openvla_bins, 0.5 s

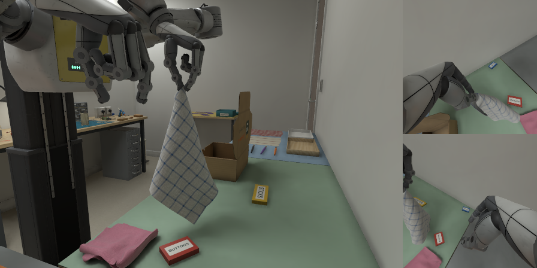R -114 -59 338, 6 89 44, 98 4 -22, 26, tips 14 21 134, 16 80 136, 7 47 80, -11 44 71. L -39 -112 544, -1 99 16, -96 -5 26, 0, tips 17 -42 133, 19 -58 133, 7 -49 67, -11 -46 60. Base. Camera 344, 0 -98 -19

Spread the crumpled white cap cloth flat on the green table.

123 116 130 128 128 128 63 128 128 128 128 128 128 128 128 128 128 128 128 95 110 134 132 120 125 0 128 128 128 128 128 128 128 128 128 128 128 128 128 128 128
